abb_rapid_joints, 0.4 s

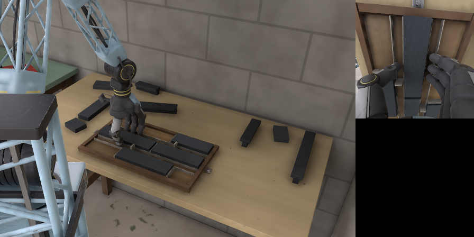R joints 2 25 -25 133 26 24 -21, 492 -197 41, 4 -2 -100, 89 -46 4, 68, tips 0 -47 175, 30 44 178, 0 45 178, -30 44 178. Torso joints 438. Base. Camera -620 -352 836, 84 -3 -54, -2 -100 2
MoveAbsJ [1.9,25.1,-25.5,132.8,26.0,24.0,-21.3], vmax, fine, tool0;
g_MoveTo 68.2;
Set_thumb [0.0,-46.9,175.3];
Set_index [30.3,44.3,177.9];
Set_middle [0.0,44.6,178.1];
Set_ring [-30.3,44.4,178.1];
Set_torso [438.2];
Set_base [0.0,0.0,0.0];

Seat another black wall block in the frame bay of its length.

MoveAbsJ [1.9,25.0,-25.5,132.9,25.9,24.0,-21.3], vmax, fine, tool0;
g_MoveTo 81.8;
Set_thumb [0.0,-55.6,175.7];
Set_index [30.3,49.3,177.8];
Set_middle [0.0,49.0,178.0];
Set_ring [-30.3,49.8,178.0];
